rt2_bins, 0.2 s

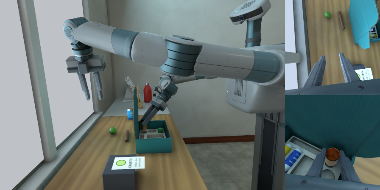R 600 -105 907, 67 24 -70, 34 -94 0, 36. L 785 172 1126, 0 -37 -93, -100 0 0, 40. Base. Camera 571 853 1248, 3 -98 -18, -100 -2 -5

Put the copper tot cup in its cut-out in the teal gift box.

0 128 128 124 130 127 124 194 128 128 128 128 128 128 175 128 128 128
